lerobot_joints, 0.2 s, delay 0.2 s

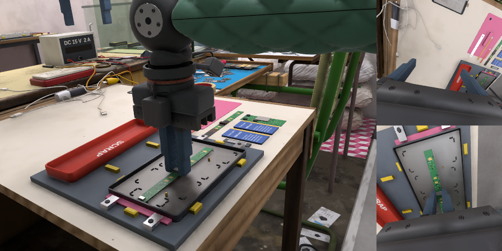R joints 87 26 -91 121 87 -90 101, 578 57 30, 0 0 -100, -11 -99 0, 14. L joints 108 59 -95 98 100 -99 40, 778 399 235, 0 0 -100, 0 -100 0, 110. Torso joints 457. Camera 239 -161 253, 80 46 -37, 48 -88 -6
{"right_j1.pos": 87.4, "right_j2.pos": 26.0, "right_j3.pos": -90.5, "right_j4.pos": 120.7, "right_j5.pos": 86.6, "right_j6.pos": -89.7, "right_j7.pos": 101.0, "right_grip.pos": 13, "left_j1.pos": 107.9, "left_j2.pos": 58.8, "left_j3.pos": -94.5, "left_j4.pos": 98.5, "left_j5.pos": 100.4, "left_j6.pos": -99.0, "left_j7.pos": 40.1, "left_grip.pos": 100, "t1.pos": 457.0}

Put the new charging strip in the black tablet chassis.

{"right_j1.pos": 87.0, "right_j2.pos": 26.0, "right_j3.pos": -90.8, "right_j4.pos": 120.6, "right_j5.pos": 86.1, "right_j6.pos": -89.5, "right_j7.pos": 101.0, "right_grip.pos": 8, "left_j1.pos": 107.8, "left_j2.pos": 58.8, "left_j3.pos": -94.5, "left_j4.pos": 98.5, "left_j5.pos": 100.4, "left_j6.pos": -99.0, "left_j7.pos": 40.1, "left_grip.pos": 100, "t1.pos": 457.0}
